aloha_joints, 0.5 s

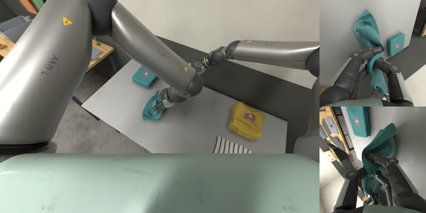R joints 95 40 -125 77 -20 31 -99, 677 -157 1097, 19 65 -73, -39 -64 -67, 0, tips 0 3 140, 23 -7 142, 0 16 150, -23 -8 140. L joints 110 -14 -122 106 -73 -7 63, 474 -20 1100, 43 22 -88, 70 54 47, 0, tips 0 1 143, 23 12 141, 0 -13 150, -23 9 142. Torso joints 935. Base. Head 0 60. Camera 123 -3 1645, 49 0 -87, 0 -100 0
[1.925, -0.236, -2.130, 1.844, -1.269, -0.129, 1.100, 0.00, 0.000, 0.001, 0.143, 0.023, 0.012, 0.141, 0.000, -0.013, 0.150, -0.023, 0.009, 0.142, 1.664, 0.691, -2.173, 1.336, -0.346, 0.546, -1.721, 0.00, 0.000, 0.003, 0.140, 0.023, -0.007, 0.142, 0.000, 0.016, 0.150, -0.023, -0.008, 0.140, 0.935, 0.000, 0.000, 0.000, 0.001, 1.050]

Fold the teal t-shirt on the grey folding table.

[1.926, -0.215, -2.138, 1.857, -1.263, -0.139, 1.092, 0.00, 0.000, -0.017, 0.131, 0.023, 0.012, 0.141, 0.000, 0.010, 0.140, -0.023, 0.012, 0.140, 1.658, 0.672, -2.166, 1.320, -0.346, 0.546, -1.714, 0.00, 0.000, 0.015, 0.133, 0.023, -0.006, 0.141, 0.000, -0.008, 0.140, -0.023, -0.007, 0.141, 0.935, -0.003, -0.007, 0.001, 0.002, 1.047]
